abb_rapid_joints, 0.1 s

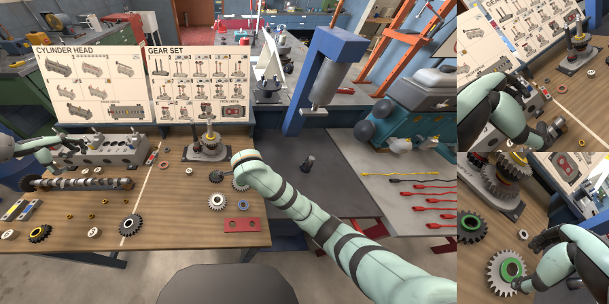R joints 40 15 -38 116 57 -143 115, 454 -59 71, 0 0 -100, 98 -18 0, 52, tips 13 7 105, 20 72 105, 6 72 105. L joints -12 85 28 110 126 -71 26, 410 410 210, -6 -35 -94, -98 20 -2, 29, tips 13 -11 91, 13 -68 92, 5 -37 62. Torso joints 245. Base. Head -1 41. Camera 141 0 548, 66 -2 -75, -2 -100 0
T_ROB_R: MoveAbsJ [39.5,15.1,-38.2,116.3,57.2,-143.1,114.5], vmax, fine, tool0;
T_ROB_R: g_MoveTo 51.7;
T_ROB_R: Set_thumb [12.6,7.5,104.6];
T_ROB_R: Set_index [19.6,71.6,105.5];
T_ROB_R: Set_middle [5.5,71.9,105.5];
T_ROB_L: MoveAbsJ [-12.3,84.9,27.6,109.8,125.6,-70.9,25.7], vmax, fine, tool0;
T_ROB_L: g_MoveTo 28.9;
T_ROB_L: Set_thumb [13.0,-10.8,91.0];
T_ROB_L: Set_index [12.9,-67.9,91.5];
T_ROB_L: Set_middle [5.2,-36.7,62.2];
Set_torso [244.9];
Set_base [0.0,0.0,0.0];
Set_head [-1.3,41.3];

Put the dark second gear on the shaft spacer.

T_ROB_R: MoveAbsJ [39.5,15.1,-38.2,116.3,57.2,-143.0,114.5], vmax, fine, tool0;
T_ROB_R: g_MoveTo 51.6;
T_ROB_R: Set_thumb [12.8,7.4,104.6];
T_ROB_R: Set_index [19.6,70.7,105.5];
T_ROB_L: MoveAbsJ [-18.1,77.2,32.5,106.4,127.0,-75.0,19.8], vmax, fine, tool0;
T_ROB_L: g_MoveTo 28.7;
T_ROB_L: Set_thumb [13.0,-10.8,90.9];
T_ROB_L: Set_index [13.1,-67.5,91.9];
T_ROB_L: Set_middle [5.2,-36.7,62.3];
Set_base [-0.1,0.1,0.0];
